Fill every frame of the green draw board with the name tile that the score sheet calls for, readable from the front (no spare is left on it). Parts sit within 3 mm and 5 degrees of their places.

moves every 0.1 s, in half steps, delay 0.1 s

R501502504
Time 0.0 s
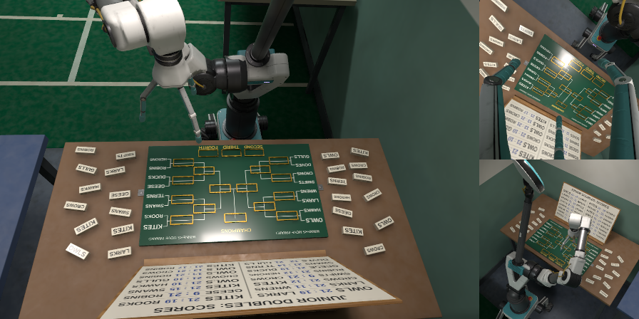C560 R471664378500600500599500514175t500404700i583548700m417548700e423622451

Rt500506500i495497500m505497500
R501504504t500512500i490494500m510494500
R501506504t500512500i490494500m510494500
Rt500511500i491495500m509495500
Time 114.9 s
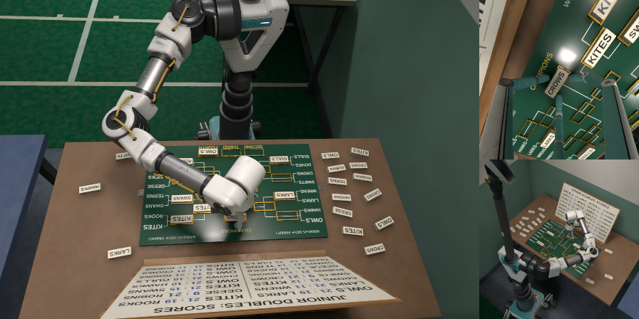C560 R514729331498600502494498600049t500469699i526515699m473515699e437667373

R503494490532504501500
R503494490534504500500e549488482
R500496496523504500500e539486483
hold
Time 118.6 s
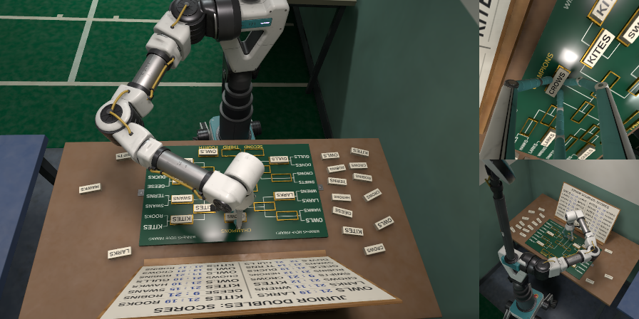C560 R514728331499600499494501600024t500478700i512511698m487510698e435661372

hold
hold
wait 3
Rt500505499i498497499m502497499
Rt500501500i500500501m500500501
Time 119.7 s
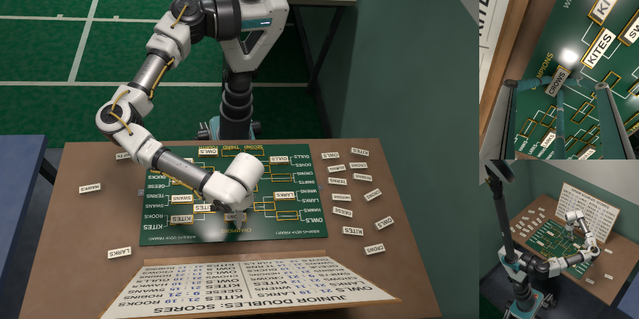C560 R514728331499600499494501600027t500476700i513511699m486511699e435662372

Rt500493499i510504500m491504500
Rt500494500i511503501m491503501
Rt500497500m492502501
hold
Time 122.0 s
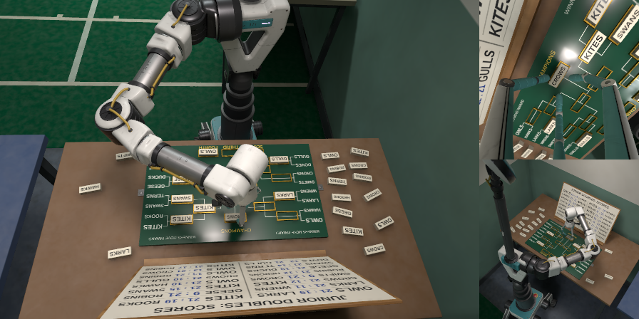C560 R517719331500600500494500600047t500470700i526515699m475515699e438658372

B509549500
B511556500
B512561500
B513564501
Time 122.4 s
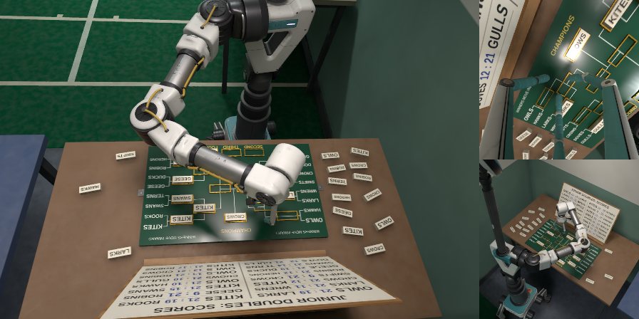C560 R540718332500600499494501600047t500470700i526515699m475515699e459657372

B513565501
B513564501
B512562500
B512557500
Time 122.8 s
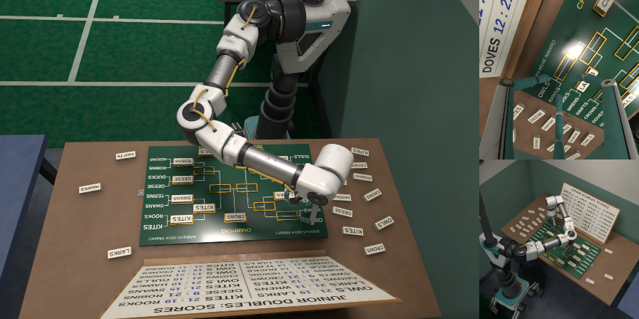C560 R569718333499600499494500600047t500470700i526515699m475515699e487658373

B511551500
B509542501
Rm499500500 B506532501
B504521501
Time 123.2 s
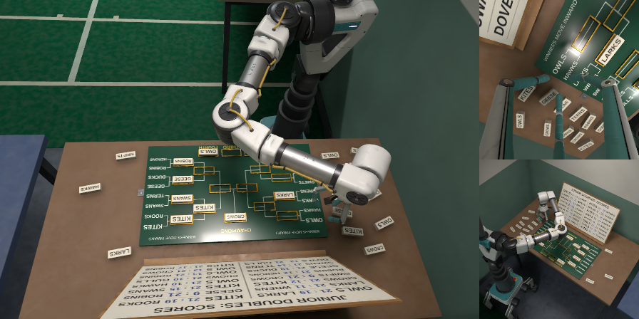C560 R590718334499600500494500600047t500470700i526515699m474515699e509658374

hold
hold
hold
hold
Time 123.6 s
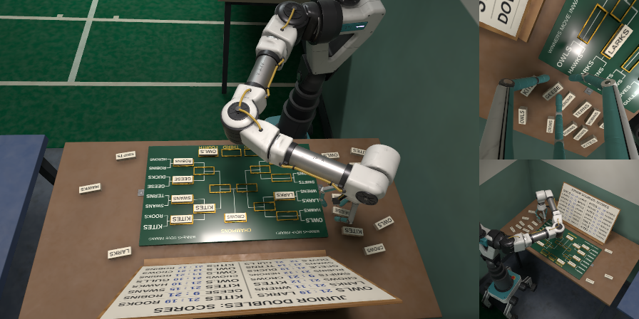C560 R593719334499600500494500600048t500470700i526515699m474515699e514658374

hold
hold
R519498495500504500500 B500500500
R534500483500508500500
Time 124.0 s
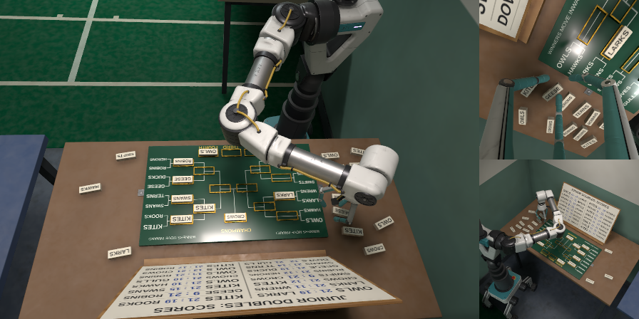C560 R593719333500600500494500600048t500470700i526515699m474515699e515658374

R559502465500516500500
R578504453500520500500
R585510448500522500500
R577520454500520500500
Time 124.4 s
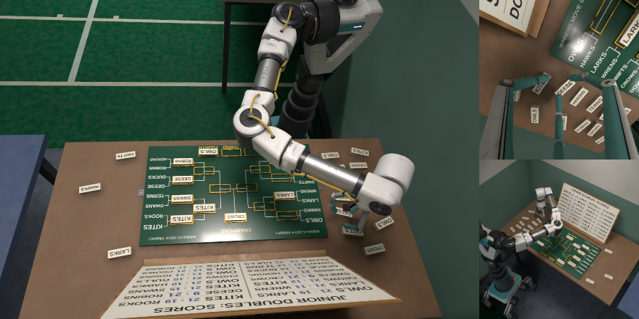C560 R602719327500600500502500600048t500470700i526515699m474515699e523657370

R553528469498514501500
R528530485
R511522496497504499500
hold
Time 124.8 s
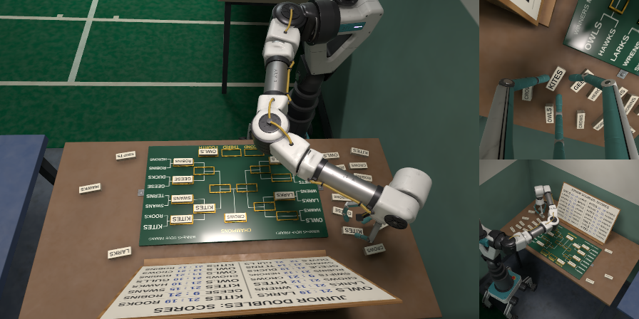C560 R611723322499600500510500599048t500470700i526515699m474515699e535658368

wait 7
R501498504
hold
hold
R504512505
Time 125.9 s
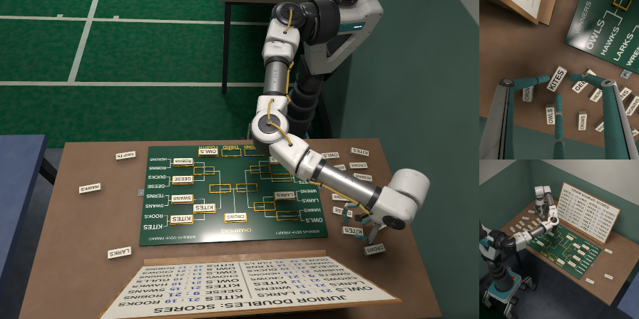C560 R611724321500600500511500599048t500470700i526515699m474515699e535659368

R506526504
R506536504
R505534502
R503526503
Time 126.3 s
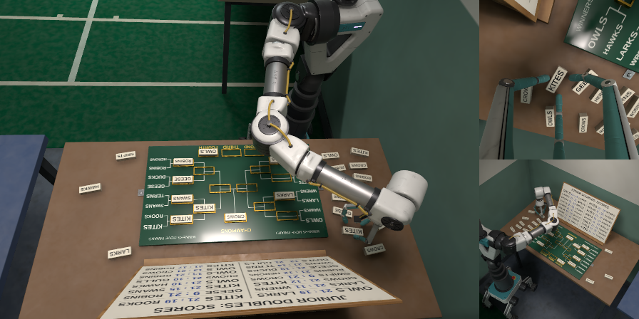C560 R611728322500600500511500599048t500470700i526515699m474515699e535661368

R503520503
R501512504
hold
hold
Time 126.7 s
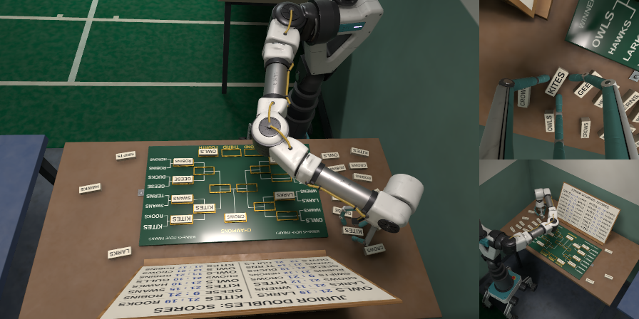C560 R612731322500600500511500599048t500470700i526515699m474515699e536663368

R501500502
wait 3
Rt500503500i498499500m502499500
Rt500509500i493496500m507496500
Rt500512500i490494500m510494500
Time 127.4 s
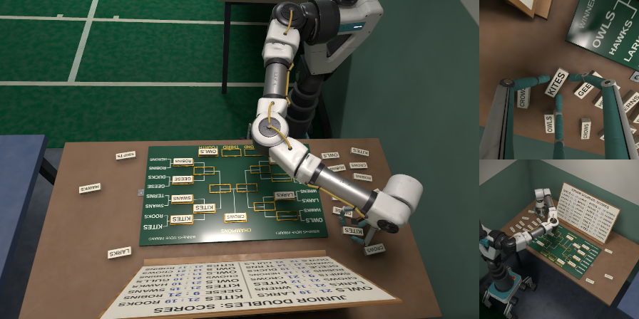C560 R612732322500600500511500599045t500472700i525515699m475514699e536663368

Rt500513500i490494500m510494500
Rt500502499i499499499m501499499
Rt500506497i496496497m504496497
R501498504t500507497i494494497m506494497
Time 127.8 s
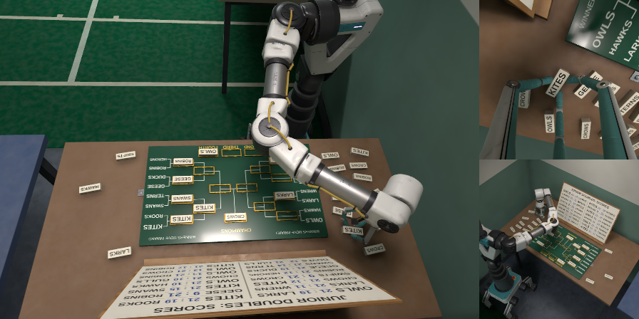C560 R612732322500600500511500599032t500478700i519512699m481512700e536663368

R501484504t500508498m507494498
R498468505t500508498m505494499
R483452511i498495499m502494499
R460448519500498500500i496496499m504495499
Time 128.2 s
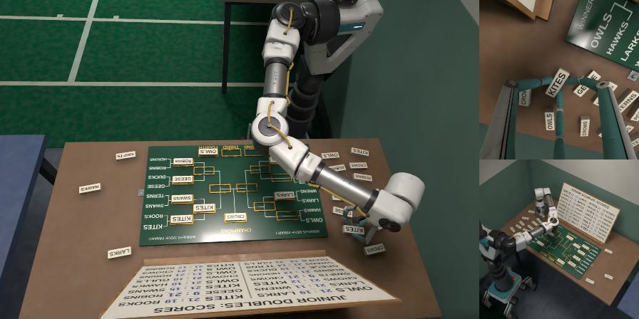C560 R611729322500600500511500599027t500478699i515511698m485511699e535662368

R429456531500496500500
R399470543
R379486548501496502500
R374496550501494502500
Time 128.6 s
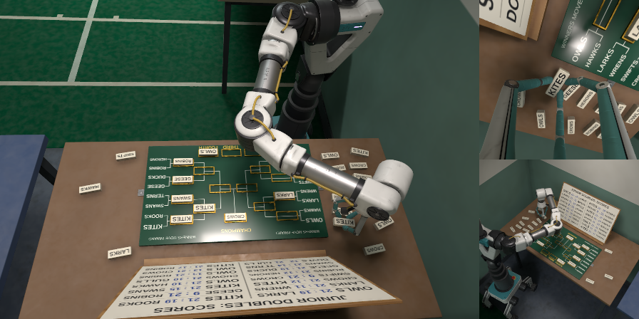C560 R599722327500600499509501600025t500479699i514511698m486511699e524659370

R374498550i499495499m503495498
R374498550500494500500
R371498549500494500500
R370498547
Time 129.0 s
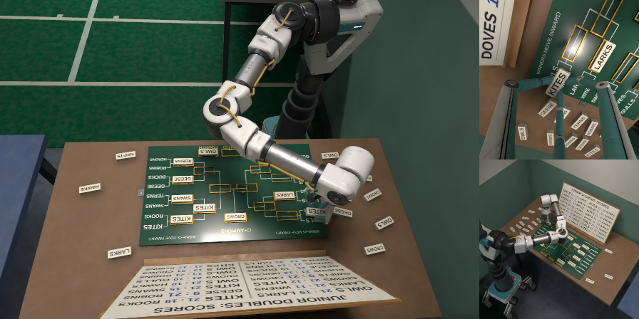C560 R577722335500600499506501600025t500479699i514511698m487511698e504659379

R370500547503494501500
R370500545503494501500
R371498543501494502500i498494499m501494499
R371498543501494502500
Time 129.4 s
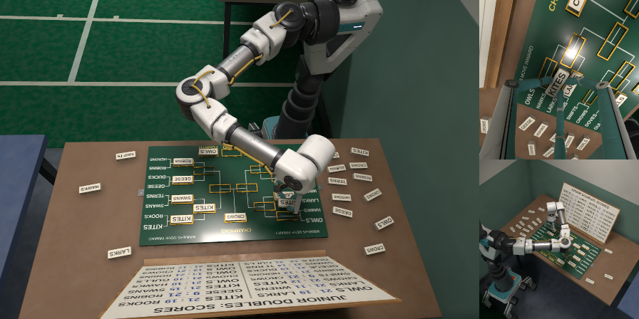C560 R555722342500600499502501600025t500479699i514511698m487511698e485657393

R371498543
R370498541500494500500
R368498542500494500500
R369498537500494500500
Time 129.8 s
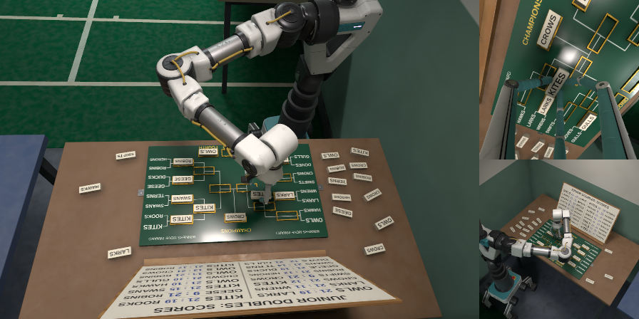C560 R532722349500600499499501600025t500478699i514511698m486511698e470654410

R370500536501494502500
R378500534
R392500530501496502500
R411500525i499494499m500494499
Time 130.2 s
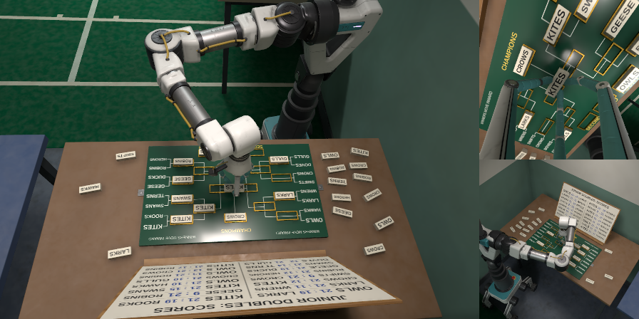C560 R510722354500600499496501600025t500478699i514511698m486511698e461648428

R440506516500498500500
R468512510
R487512505i497496499m503496499
R499506503
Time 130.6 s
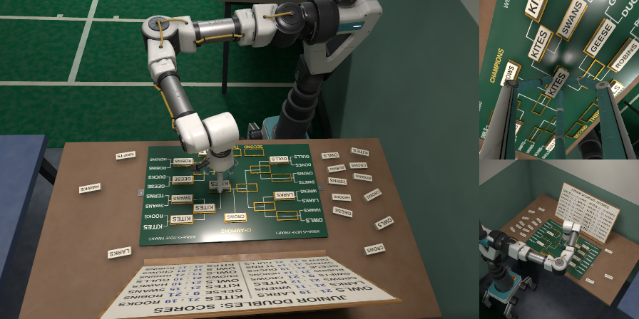C560 R500723357500600499495501600026t500478699i514511698m486511698e458645437

R501502502498500501500
R503500503
hold
hold
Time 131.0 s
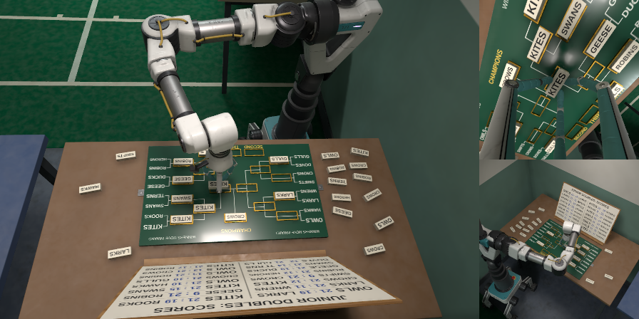C560 R500724357500600498495501600025t500479699i514511698m486511698e458644438

hold
R509506501501498502500
R513512499501496502500
R513514499
R508514499
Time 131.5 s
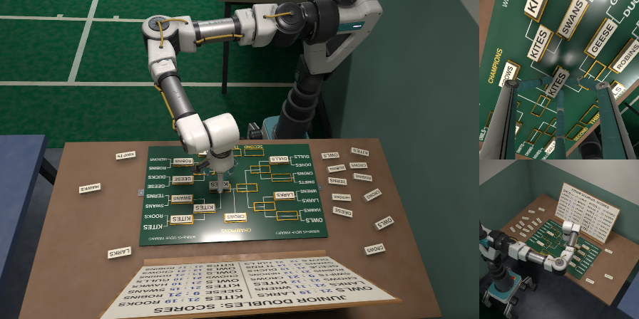C560 R501724357499600499494501600025t500479699i514511698m486511698e458645437

R503512501i498494499m502494499
R503514503
R503514503
R503514503
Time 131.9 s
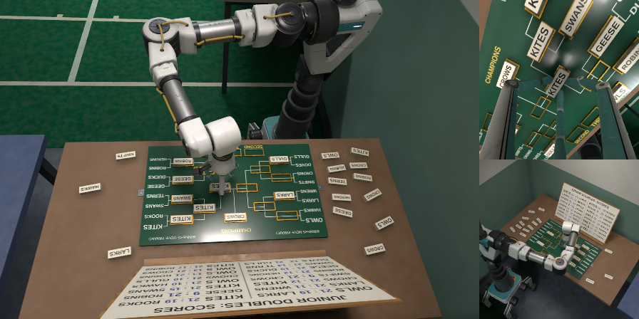C560 R501727356499600499493501600025t500478699i514511698m486511698e458645436

hold
hold
hold
hold
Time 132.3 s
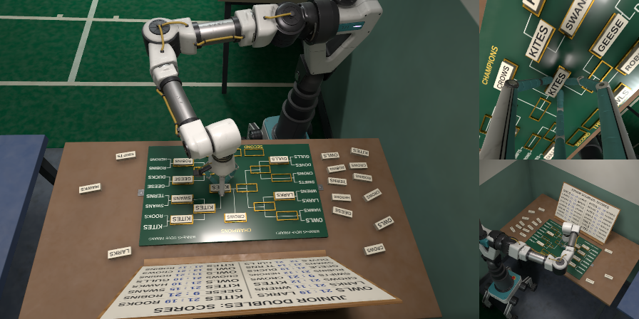C560 R501729356499600499493501600025t500478699i514511698m486511698e458646436

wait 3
Rt500504499i499497499m501497499
Rt500501500i500500501m500500501
Rt500499500i501500500m499500500
Rt500498500i502501500m498501500
Rt500498500i502501500m497501500
Rt500498500i503501500m497501500
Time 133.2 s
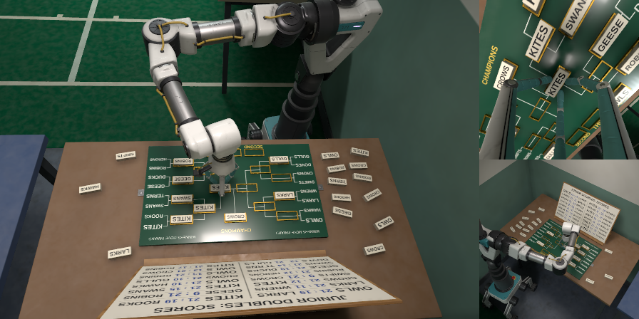C560 R502729356499600499493501600029t500476700i515512699m485512698e458646436

Rt500493499i509503500m492503500
Rt500494500m491503501
Ri507502501
Rm496501501
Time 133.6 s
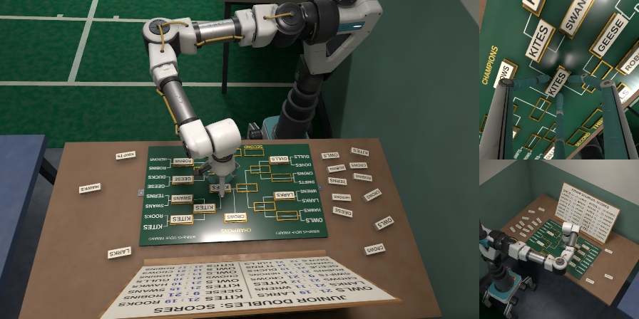C560 R501729356499600499493501600045t500469699i524515699m476515699e458646436

hold
Ri501500500m499500500
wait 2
R503486503
R508470503
R529460508
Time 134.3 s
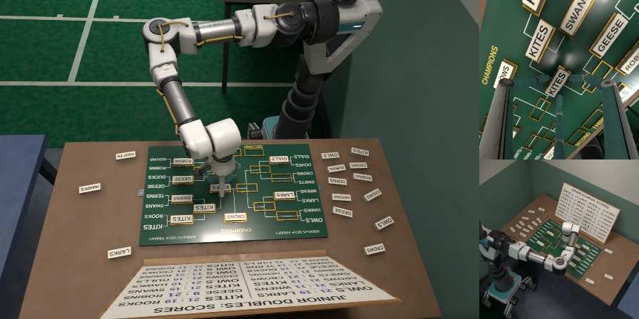C560 R502728356499600499493501600048t500469700i526516700m474515700e458646436

R557462515500498500500
R592476523
R620488527502496499500
R634496530502494499500
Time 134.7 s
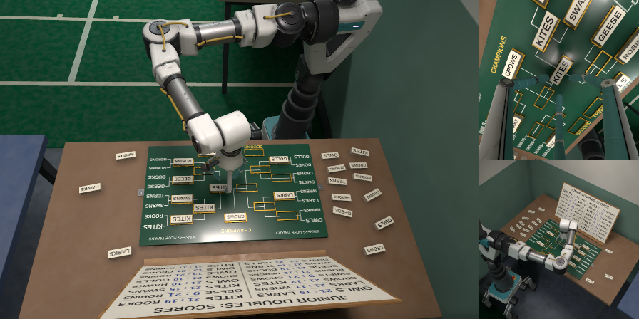C560 R509722358499600499492501600048t500469700i526515700m474515700e459646433

R639500533e532526421
R639500533500494500500
R639498533500494500500
R641500534
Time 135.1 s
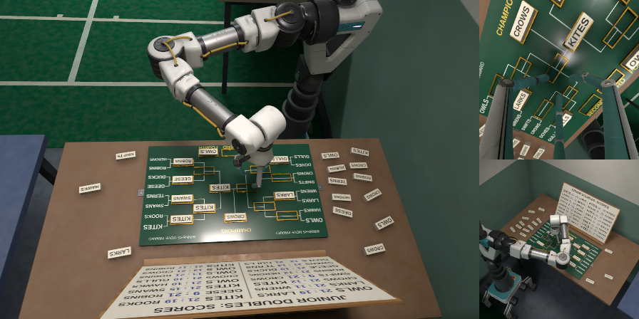C560 R531722363499600499490501599048t500469700i526515700m474515700e464650421

R641500534502494499500
R641500534
R639500533502494499500
R639500535e587524407
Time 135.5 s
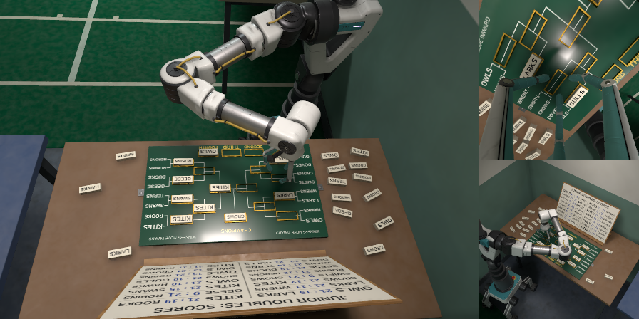C560 R555722368499600500486500599048t500469700i526515700m474515700e475656404

R639500535499494498500
R639500535499494498500
R639500535
R637500534502496499500
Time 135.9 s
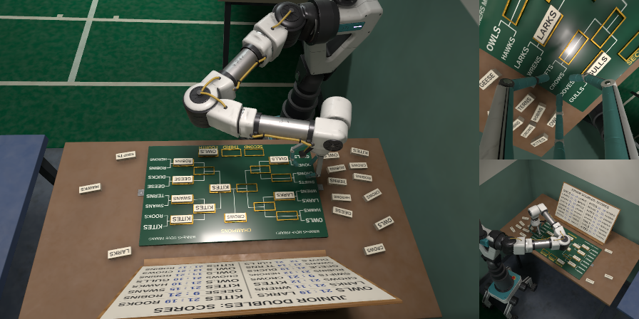C560 R578722373499600499483500599048t500469700i526515700m474515700e493660387

R632500531502496499500
R615502527500496500500
R593504525499496498500
R562508517
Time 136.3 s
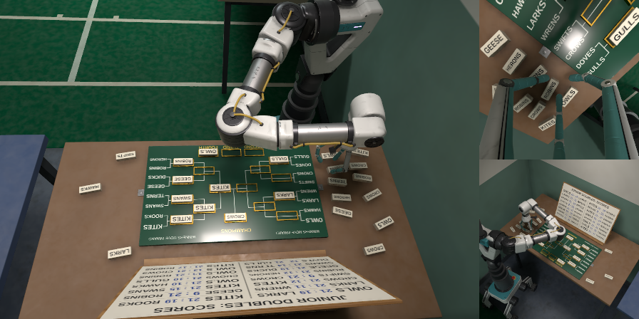C560 R600722378499600500481500598048t500469700i526515700m474515700e515663374

R536514510
R515514505
hold
hold
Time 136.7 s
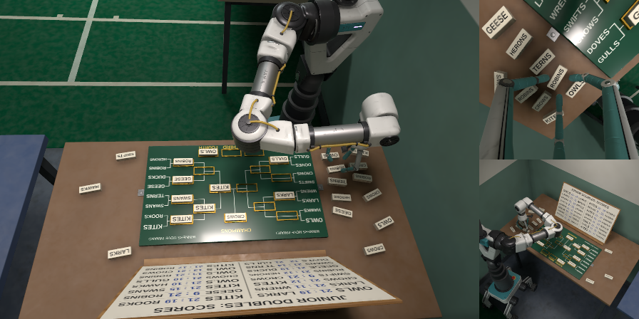C560 R608724380500600500480500598048t500469700i526515700m474515700e522665372

R501500504
hold
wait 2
R501514502
R501528502
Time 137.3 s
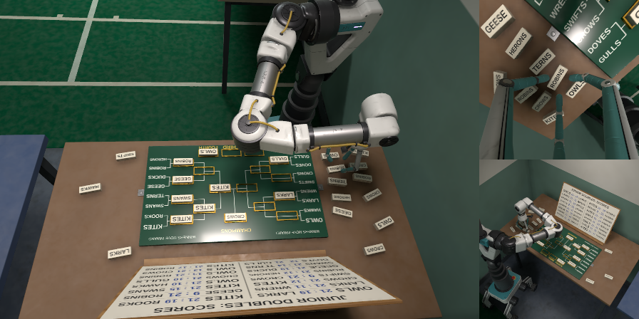C560 R608724380500600500480500598048t500469700i526515700m474515700e522665372

R499536503
R501536502
R501528502
R501520504
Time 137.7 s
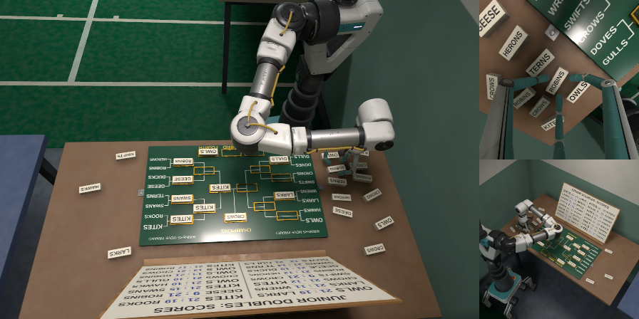C560 R608730380500600500480500598048t500469700i526515700m474515700e522668373

R501512504
hold
hold
hold
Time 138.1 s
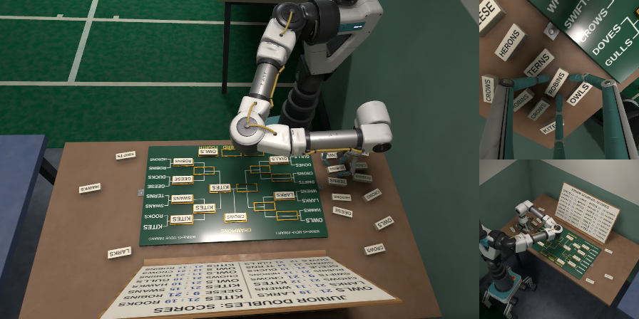C560 R608732380500600500480500598048t500469700i526515700m474515700e521669373

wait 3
Rt500506500i495497500m505497500
Rt500512500i490494500m510494500
Rt500513500i490494500m510494500
Rt500507500m505496500
Rt500504498i497497498m503497498
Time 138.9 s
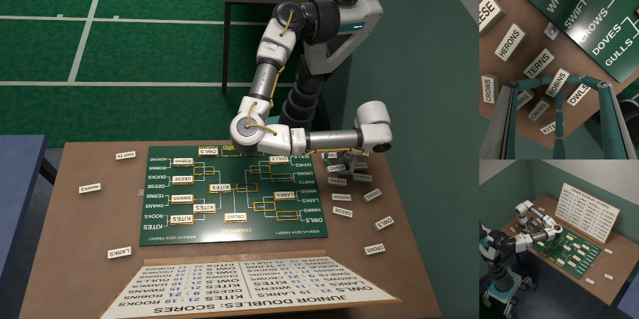C560 R608732380500600500480500598032t500478700i519512700m481512700e521669373

Rt500506497i494494497m507494497
R503492501m506494497
R501478502t500510498i493493498m507494498
R491460504500502500500m504494499
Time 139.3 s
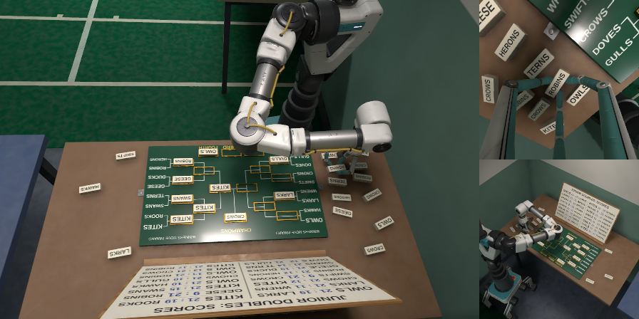C560 R608732380500600500480500598028t500478699i517511699m485510699e521669373

R469448508
R438450511501504502500
R403464515501504502500i496492498m503493498
R377482521501506502500e358476567
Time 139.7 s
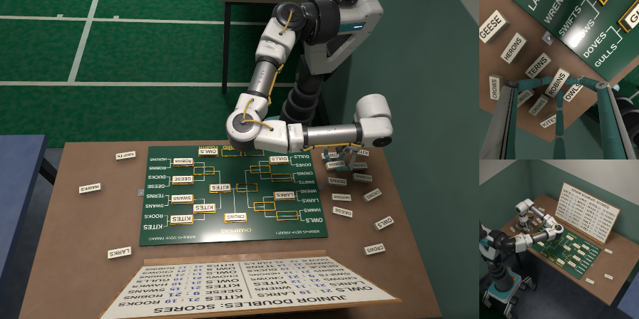C560 R603724380500600500481500598027t500478700i515511699m485511699e517665374

R363492522500506500500
R359498524500506500500
R361500523498506501500t500510497i497493498m502493498
R360500521
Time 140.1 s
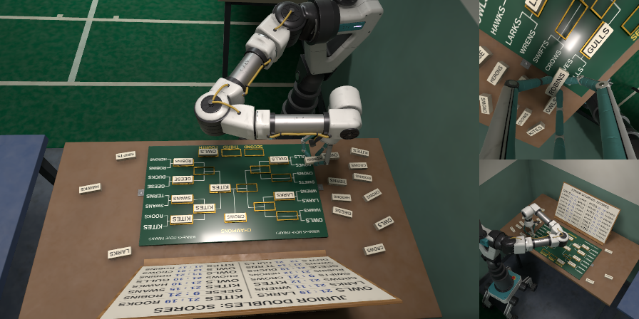C560 R581722383501600500484500599026t500478700i516510699m485510699e494661385

R361498523501506502500
R360498521501506502500
R360498521501506502500
R360500521499506503500
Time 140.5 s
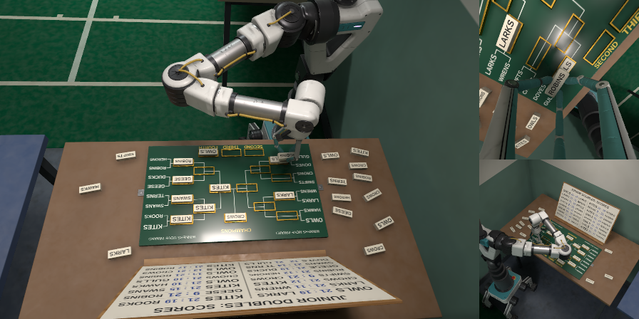C560 R557722386500600499488501599027t500478700i516510699m485510699e472655408

R361498523499506503500
R361498523499506503500
R365498521500506500500e460438671
R377500519500506500500
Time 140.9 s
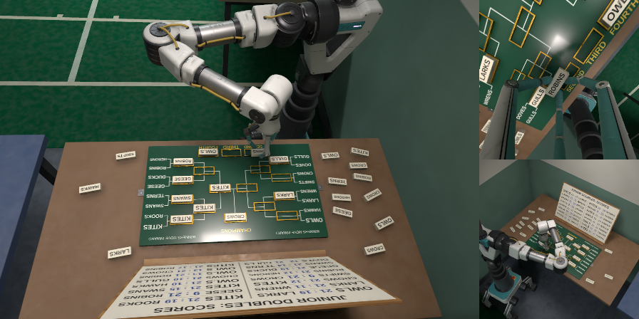C560 R533722390500600499491501600027t500478700i516510699m485510699e458645437

R394500515
R421506513498504501500
R452512508i498492499m501493499
R477514507
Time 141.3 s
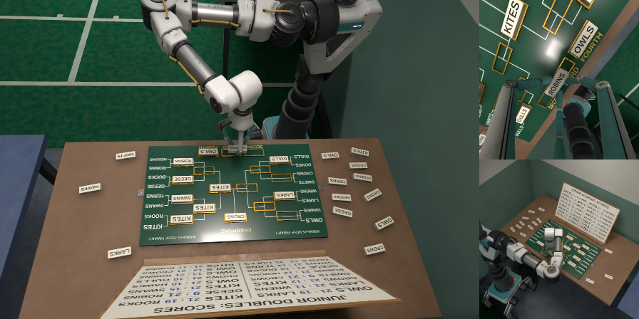C560 R514722392500600499494501600027t500478700i516510699m485510699e455637459

hold
hold
hold
hold
